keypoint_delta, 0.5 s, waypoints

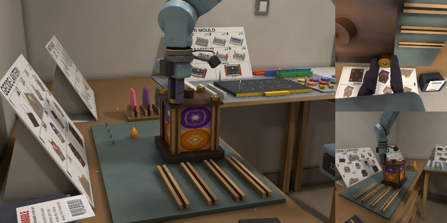R 25 225 858, 0 100 0, 50 0 -86, 22. Base. Camera 406, 0 29 96, 100 0 0

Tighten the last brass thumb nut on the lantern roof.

R485500500546500494459500508 B500500500
